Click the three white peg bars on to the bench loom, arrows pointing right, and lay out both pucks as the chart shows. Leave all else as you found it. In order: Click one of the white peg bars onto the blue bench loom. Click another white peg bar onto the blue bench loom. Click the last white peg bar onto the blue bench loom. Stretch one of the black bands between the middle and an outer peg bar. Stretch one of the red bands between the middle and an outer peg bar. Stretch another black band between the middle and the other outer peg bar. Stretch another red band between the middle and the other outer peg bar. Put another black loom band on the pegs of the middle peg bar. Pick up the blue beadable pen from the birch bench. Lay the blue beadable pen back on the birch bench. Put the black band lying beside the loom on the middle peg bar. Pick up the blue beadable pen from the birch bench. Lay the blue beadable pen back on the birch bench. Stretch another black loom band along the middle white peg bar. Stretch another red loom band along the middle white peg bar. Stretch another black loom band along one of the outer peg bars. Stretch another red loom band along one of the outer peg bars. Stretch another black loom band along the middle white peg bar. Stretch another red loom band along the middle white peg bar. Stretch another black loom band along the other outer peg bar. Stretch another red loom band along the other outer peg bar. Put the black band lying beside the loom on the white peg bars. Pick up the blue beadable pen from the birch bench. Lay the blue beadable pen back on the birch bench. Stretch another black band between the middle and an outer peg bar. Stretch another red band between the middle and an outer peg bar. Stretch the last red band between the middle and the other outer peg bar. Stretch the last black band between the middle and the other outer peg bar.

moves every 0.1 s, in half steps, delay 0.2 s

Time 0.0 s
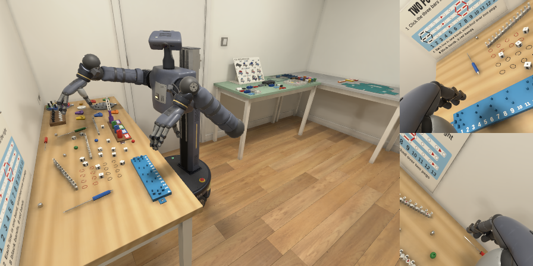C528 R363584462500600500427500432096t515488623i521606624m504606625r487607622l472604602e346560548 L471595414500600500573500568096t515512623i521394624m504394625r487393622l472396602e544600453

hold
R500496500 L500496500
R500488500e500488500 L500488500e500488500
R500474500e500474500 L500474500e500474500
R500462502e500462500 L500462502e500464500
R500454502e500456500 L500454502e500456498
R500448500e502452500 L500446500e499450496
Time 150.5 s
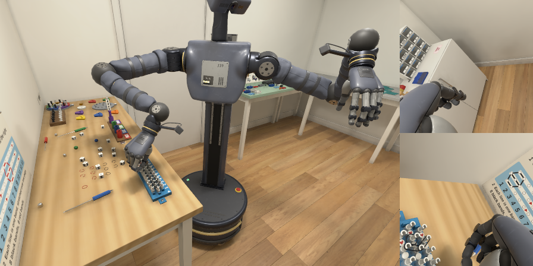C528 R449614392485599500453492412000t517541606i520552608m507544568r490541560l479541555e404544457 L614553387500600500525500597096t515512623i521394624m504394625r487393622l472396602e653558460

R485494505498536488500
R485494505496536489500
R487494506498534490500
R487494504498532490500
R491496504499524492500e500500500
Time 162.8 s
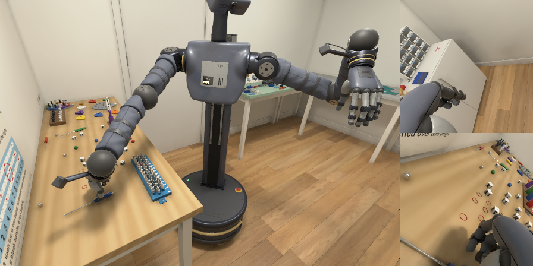C528 R416630376497600502434497575009t517529607i518564608m506543574r490540566l479539560e452559430 L613553387500600500525500597096t515512623i521394624m504394625r487393622l472396602e653558460

hold
hold
hold
hold
R501502494497498507500t500502499i500499500e461504509
R501506492494496511500t501505498i501496499m500500498r500500498l500500499
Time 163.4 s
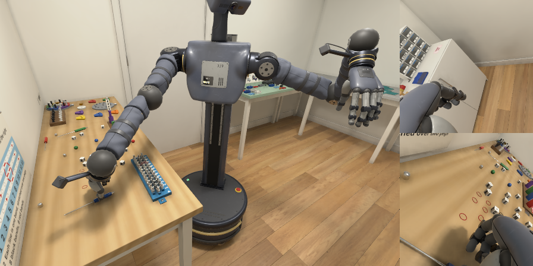C528 R416630376497600502434497575009t517529607i518564608m506543574r490540566l479539560e456558430 L614553387500600500525500597096t515512623i521394624m504394625r487393622l472396602e653558460

R498510498491494516500t500502499i500498499m500501500r500500499
R500508498489494516500t500505498i500496498m500500498r500500498l500500498
R502508500492496512500t500498501i500501501m500500501r500500501l500500501
R502512500i500501501
R500516500t500496502
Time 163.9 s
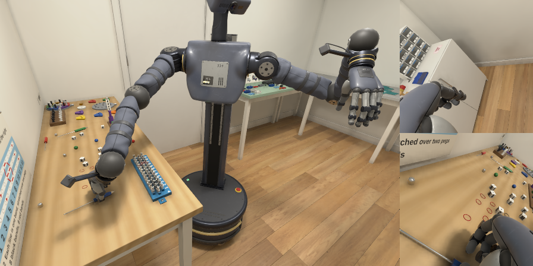C528 R416632374486599495432494573003t518534605i518561606m506543573r490540565l479539558e441560434 L613553387500600500525500597096t515512623i521394624m504394625r487393622l472396602e653558460

R500520500t500495503
R498522500
R498524502t499494504
Rt500493505
Rt500492507
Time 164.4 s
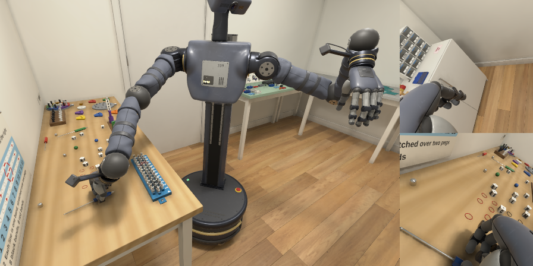C528 R416632374484599493432494573004t518534602i518563608m506543574r490540566l479539560e443561434 L614553388500600500525500597096t515512623i521394624m504394625r487393622l472396602e653558460

Rt499492508
Rt499492508
R497520505
R499512504t499491508
R499506504t500495507i500496500
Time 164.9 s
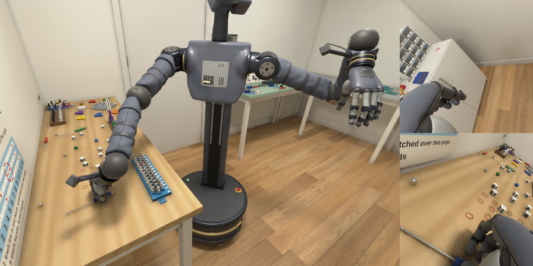C528 R416632374484599493432494573005t518533602i518563608m506543574r490540566l479539560e443561434 L614553388500600500525500597096t515512623i521394624m504394625r487393622l472396602e653558460

R498506502t500499504i500495500
Rt500501502
Rt500502501i501495500
Rt500502501i501495500
Rt500502502i501495500
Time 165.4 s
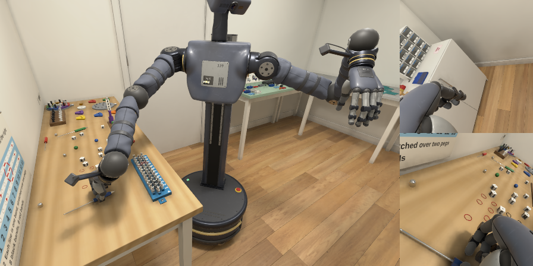C528 R416632374485599493432494573002t518534605i518558608m506543574r490540566l479539560e441560434 L614553387500600500525500597096t515512623i521394624m504394625r487393622l472396602e653558460

Rt500502502i500495500
Rt500502502
Rt500502502
Rt499502502
Rt499502502
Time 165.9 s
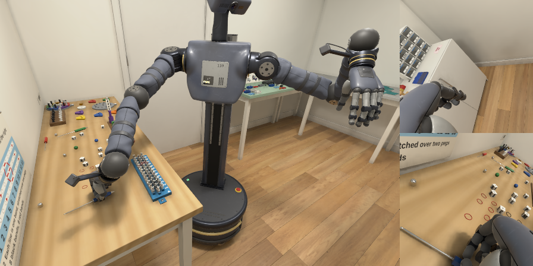C528 R416632374485599494432494573000t518538605i519552608m506543574r490540566l479539560e441560434 L614553387500600500525500597096t515512623i521394624m504394625r487393622l472396602e653558460

hold
Rt500502501
Rt500498501
Rt501500500i501496497m500500499r500500499l500500499
Rt500502499i501494496m500500497r500500497l500500497
R498508502502498500500t500504499i501493496m500500497l501500497
R498506502m500500497r500500497
R500500502504498497500m500500497r500500497l501501498
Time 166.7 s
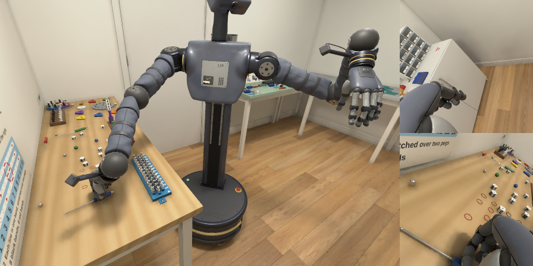C528 R416632374485599494432494573000t518541604i519552608m506543573r490540565l479539559e441560434 L614553387500600500525500597096t515512623i521394624m504394625r487393622l472396602e653558460

R500494502503498495500m500500497l500500498
R500488502503496495500t500502499i501497497m500500497r500500497l500500498
R500484502504496497500t501500500i500499499m500500497r500500497l500500498
R502486502504496497500t501500500m500501498r499501498
R502490500t500500501m500501500l500501499
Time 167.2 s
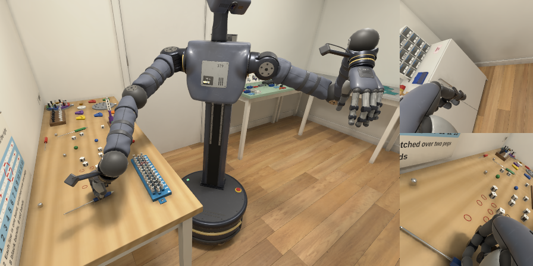C528 R416630375487599496429494571000t518540605i519551608m506543567r491540560l479540555e438559435 L613553387500600500525500597096t515512623i521394624m504394625r487393622l472396602e653558460

Rt500501500m500500501r499501501l500501500
Rt500501500r500501501l500500501
Rm500500501
Rm500500501
hold
hold
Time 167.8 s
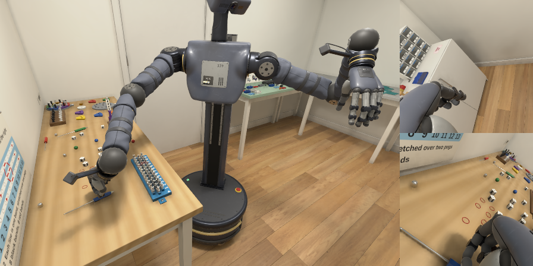C528 R417628375488599497428494570000t518540605i519551608m507544568r490541560l478540554e438559435 L614553387500600500525500597096t515512623i521394624m504394625r487393622l472396602e653558460

hold
R502500500
Rr500500501
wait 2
Rt500499500i500500499m500500501l501500501
R500502500498500500500t499495501i499506500m500500502r500500502l500500502
R502504498496502503500t499490502i498513500m500498504l500499504
R502504498497504505500t500489501i498514500m500498504r500500502l500499504
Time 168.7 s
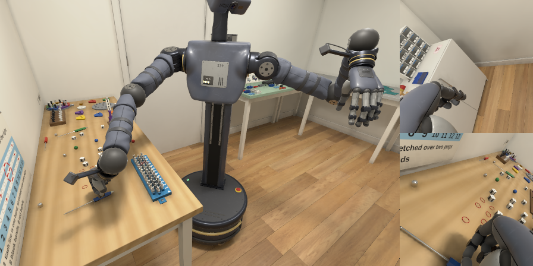C528 R417629375488599496428494570000t518538606i519553608m507544568r490541561l479540555e438559435 L614553387500600500525500597096t515512623i521394624m504394625r487393622l472396602e653558460

R502504498497504505500m500499503r500500502
R500504500495502505500m500502503r500500502
R500504500494502503500r500500502
R500504498494504503500
R502504498496502503500i500499500r500499501
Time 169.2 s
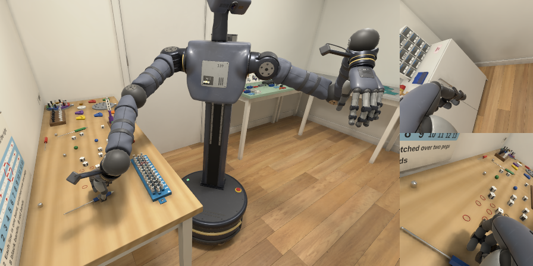C528 R417630374484598493431494572013t518527607i517567608m507543574r490541565l478539559e438560435 L614553387500600500525500597096t515512623i521394624m504394625r487393622l472396602e653558460

R502506498497502505500r500499501
R500510500
R500514500
R500516500
R500516500
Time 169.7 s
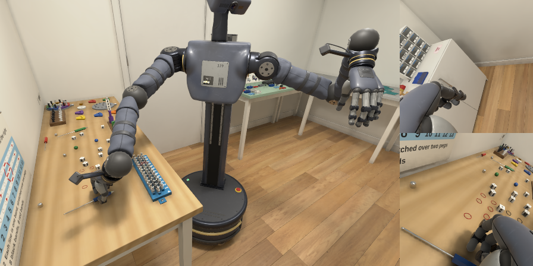C528 R417632373482598491432494573013t518527607i517566608m507544574r490540566l478539559e440561435 L614553387500600500525500597096t515512623i521394624m504394625r487393622l472396602e653558460

R500512502
R500508500
Rt499500500
hold
Rt499500501
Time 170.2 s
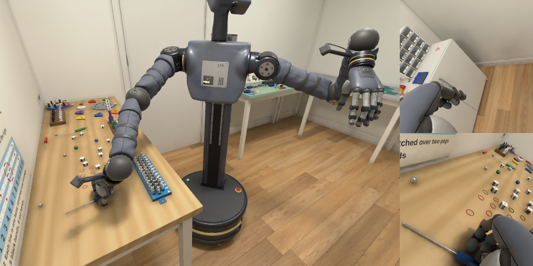C528 R417634373482598490432494573012t518528606i517566608m507544574r490540566l478539559e443562434 L614553387500600500525500597096t515512623i521394624m504394625r487393622l472396602e653558460

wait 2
R498504502
R498502502t500503501i501496500
Rt500504501i501495500
R498502502i501495500
Ri500495500
Rt499502500i500495500
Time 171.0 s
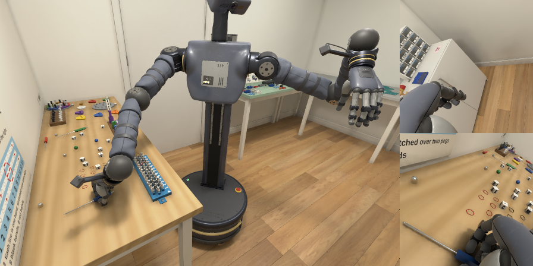C528 R418634373482598490432494573006t518531606i518562608m507544574r490540566l478539559e442562434 L614553387500600500525500597096t515512623i521394624m504394625r487393622l472396602e653558460

Rt499502500i500495500
Rt500501500i500499500
Rt500501499i500498498m500500499r500500499
Rt500503498i501496497m500500497r500500497l501500498
Rt500505498i501494497
Rt500502499i500497499m500500497r500500497l501500497
Rt500501499m500500497r500500497
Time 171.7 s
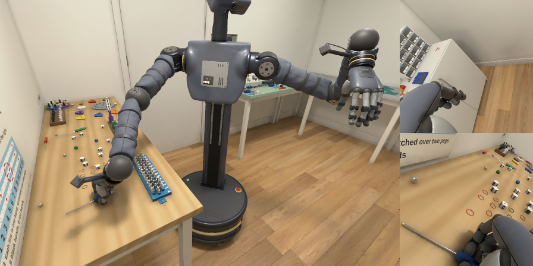C528 R417634373482598491432494573002t518534606i518557607m507544572r490540564l479539558e442562434 L614553387500600500525500597096t515512623i521394624m504394625r487393622l472396602e653558460

Rm500500497l500500498
Rm500500497r500501498l500501498
hold
hold
R498498500
R498494500
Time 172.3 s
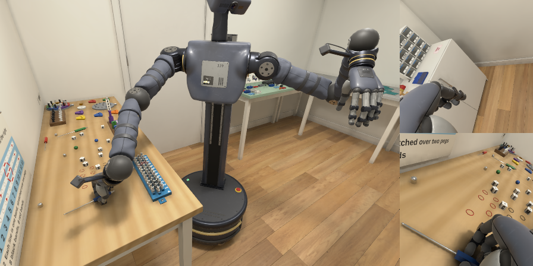C528 R417634373482598491432494573002t518534606i518557608m507544567r490541560l479540555e442562434 L614553387500600500525500597096t515512623i521394624m504394625r487393622l472396602e653558460

R500488500
R500484502t500503499i501496498r499501499
R501480504t500504499i501495498m500500499l500500499
R501480506m500500498r500501498l500501498
R501482504t500502500i501496499m500501498r500501498
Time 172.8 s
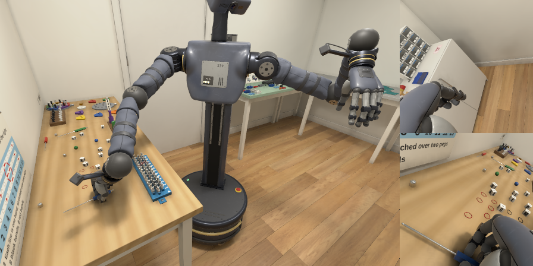C528 R417631374482598491432494573001t518534606i519557608m507544567r490541560l479540554e439561435 L614553387500600500525500597096t515512623i521394624m504394625r487393622l472396602e653558460

R500488502i500497499m500500499
R500494502t500502499r500500501
Rm500500501l500499501
hold
hold
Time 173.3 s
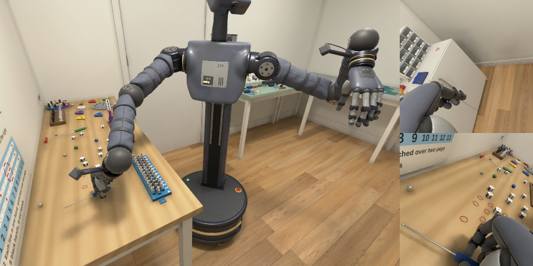C528 R418628375482598491432494573001t518534606i518556608m507544565r490542559l478541553e436560436 L614553387500600500525500597096t515512623i521394624m504394625r487393622l472396602e653558460

R500500500500496500500
R502500502502488498500
R505500505502480498500
R505500507500474500500
R507500507500468498500
R510498508502466498500
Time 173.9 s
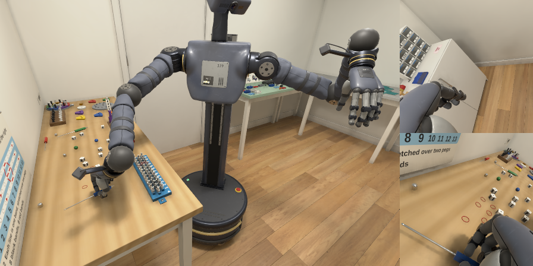C528 R418628375483598490425494565001t518534606i518556608m507544566r490542559l478540554e430559439 L614553387500600500525500597096t515512623i521394624m504394625r487393622l472396602e653558460

R510498508502464498500
R510500508502464498500
R508500509502464498500
R510500508502464498500
R510498508502462498500
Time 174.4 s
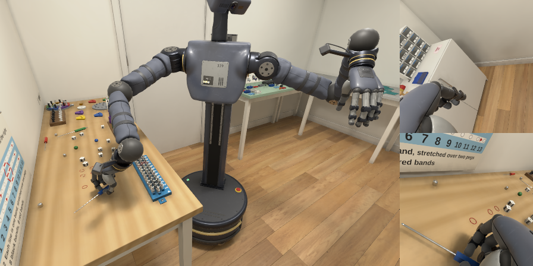C528 R421628377488598486409495541001t518534606i518556608m507544566r490542559l478540554e421558444 L614553387500600500525500597096t515512623i521394624m504394625r487393622l472396602e653558460

R510500508502462498500
R507500507500464498500
R507500507500464498500
R510498508502464498500e473486521
R510498508502464498500e473482521
